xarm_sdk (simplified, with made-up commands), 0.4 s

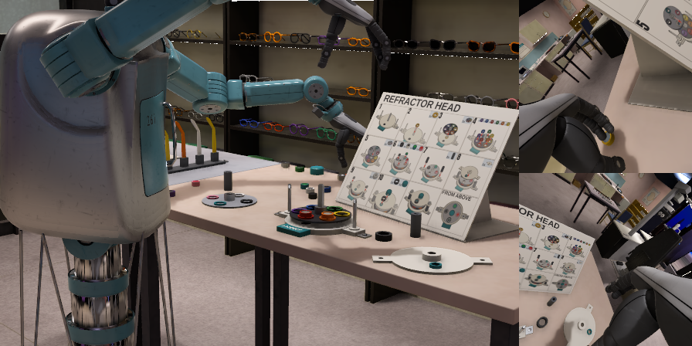R 525 13 1230, 0 0 -100, 100 0 0, 96, tips 15 -12 123, 21 106 124, 4 106 125. L 542 536 927, 0 -1 -100, -99 -12 0, 35, tips 15 -22 124, 24 -72 126, 6 -72 126. Base. Camera 504 -1558 1340, -10 97 -21, 99 10 0
right.set_servo_cartesian([525.4, 13.0, 1230.3, 179.9, 0.0, 90.0])
right.set_gripper_position(850)
right.move_thumb(15.0, -12.0, 123.1)
right.move_index(21.2, 105.6, 124.3)
right.move_middle(4.0, 106.3, 125.3)
left.set_servo_cartesian([542.1, 535.7, 927.1, 179.9, -0.6, -83.1])
left.set_gripper_position(312)
left.move_thumb(14.6, -21.8, 124.3)
left.move_index(24.1, -72.1, 125.8)
left.move_middle(6.2, -72.1, 125.7)
base.move(0.0, 0.0, 0.0)

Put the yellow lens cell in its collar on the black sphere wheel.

right.set_servo_cartesian([525.3, 13.1, 1230.2, 180.0, 0.0, 90.0])
left.set_servo_cartesian([592.5, 567.7, 918.1, 180.3, -0.2, -80.0])
left.set_gripper_position(314)
left.move_thumb(14.7, -21.6, 124.4)
left.move_index(24.1, -71.8, 125.8)
base.move(0.1, 0.0, 0.0)
